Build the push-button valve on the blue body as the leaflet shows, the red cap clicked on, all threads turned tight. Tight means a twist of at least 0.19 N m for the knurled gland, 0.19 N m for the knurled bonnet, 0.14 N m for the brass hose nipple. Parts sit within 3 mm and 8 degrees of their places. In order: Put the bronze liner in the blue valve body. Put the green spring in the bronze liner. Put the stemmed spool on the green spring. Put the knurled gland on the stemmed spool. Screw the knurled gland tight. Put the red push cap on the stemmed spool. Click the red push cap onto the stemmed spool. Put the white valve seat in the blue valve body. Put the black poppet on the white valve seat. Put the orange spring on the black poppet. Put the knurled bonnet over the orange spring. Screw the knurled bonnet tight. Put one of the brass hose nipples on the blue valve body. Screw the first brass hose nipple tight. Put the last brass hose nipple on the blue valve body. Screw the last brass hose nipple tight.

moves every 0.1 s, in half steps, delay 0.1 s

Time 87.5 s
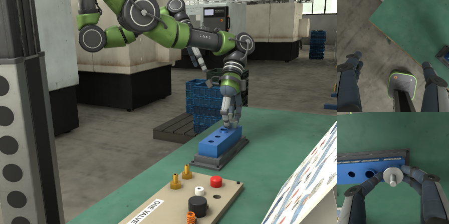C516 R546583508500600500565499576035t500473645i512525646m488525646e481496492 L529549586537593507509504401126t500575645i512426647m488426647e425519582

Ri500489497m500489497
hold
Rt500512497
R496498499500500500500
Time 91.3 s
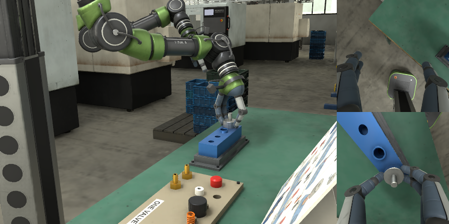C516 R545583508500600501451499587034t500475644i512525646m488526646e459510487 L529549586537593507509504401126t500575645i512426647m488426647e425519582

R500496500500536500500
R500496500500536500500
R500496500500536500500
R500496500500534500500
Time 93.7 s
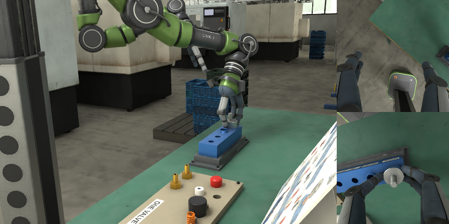C516 R545583508500600501564499577034t500475644i512525646m488526646e480497492 L529549586537593507509504401126t500575645i512426647m488426647e425519582

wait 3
R499494496
R499492496
R499490496
hold
hold
R497498497
hold
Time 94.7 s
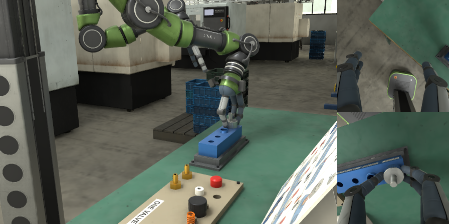C516 R545583508500600501564500577034t500475644i512525646m488526646e480497492 L529549586537593507509504401126t500575645i512426647m488426647e425519582

hold
hold
hold
R497498499500500500500
hold
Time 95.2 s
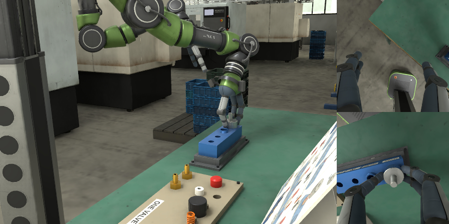C516 R545583508500600501564499577034t500475644i512525646m488526646e480497492 L529549586537593507509504401126t500575645i512426647m488426647e425519582

hold
hold
R499494496500496500500t500516495i500486496m500484495
R499490496498486501500t500503500i500497500m500497500
R499490496497448499500t500499500i500501500m500501500
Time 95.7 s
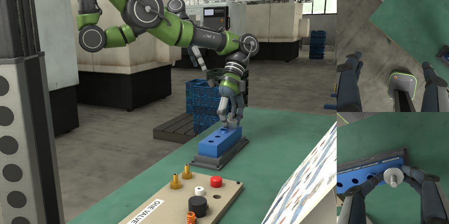C516 R545583508500600501563499577034t500474644i512525646m488526646e480497492 L529549586537593507509504401126t500575645i512426647m488426647e425519582

R499492498499406498500t500498500i500502500m500502500
R499494498501374497500t500498499i500502499m500503499
R497498497500372500500m500502500
R497498497498408501500
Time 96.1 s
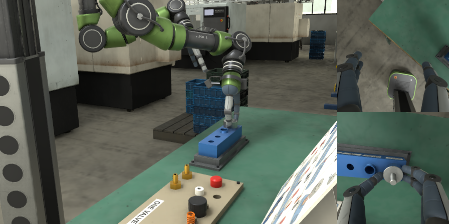C516 R546582508500600501513499599040t500471644i512528646m488529646e469505491 L529549586537593507509504401126t500575645i512426647m488426647e425519582

hold
Rt500501500
R499500498t500500501i500501500m500501500
Rt500499501i500502500
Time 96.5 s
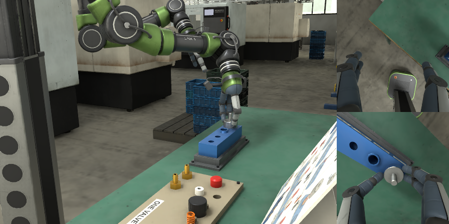C516 R546582508499600500483500599040t500471644i512528646m488529646e466507490 L529549586537593507509504401126t500575645i512426647m488426647e425519582

hold
hold
R497500499t500499500
R497502499t500498501i500501501
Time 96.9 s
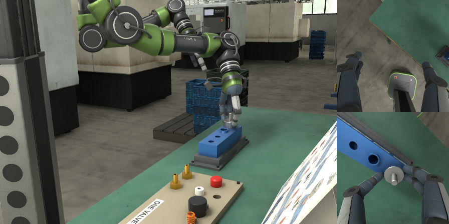C516 R546582507499600500483500599043t500470645i512530646m488530646e466507490 L529549586537593507509504401126t500575645i512426647m488426647e425519582

hold
hold
hold
Rt500504500i500496500m500496500
R498498501t500505500i500495500m500495500
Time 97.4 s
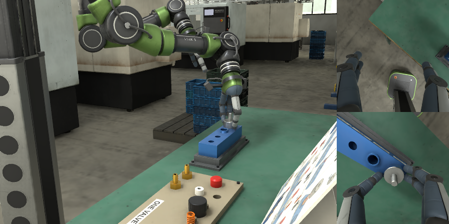C516 R546582507499600500483500599044t500469645i512531647m488530646e466507490 L529549586537593507509504401126t500575645i512426647m488426647e425519582

R498498501500504500500t500505500i500495500
R498498501500508500500t500505500i500495500m500501500
R497498499500516500500t500506499i500495499m500496499
R497500499500526500500t500517494i500487496m500487496
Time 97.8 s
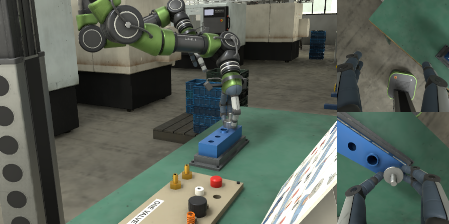C516 R546582508499600500487500599037t500473646i512527647m488528647e467506490 L529549586537593507509504401126t500575645i512426647m488426647e425519582

R497500499500532500500t500527488i500478492m500478493
R497498499500534500500t500529486i500477491m500477492
R497498499500534500500t500529487i500476491m500476492
R498496501499534498500
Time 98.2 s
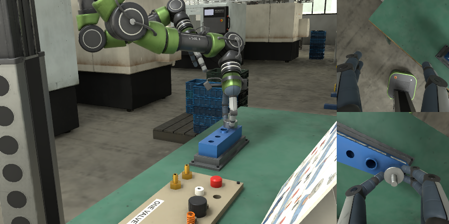C516 R546583507499600501507499600034t500475644i512526646m488526646e470504491 L529549586537593507509504401126t500575645i512426647m488426647e425519582

R497496499499534498500
R497496499500534500500
R497496499500536500500
R497496499500534500500
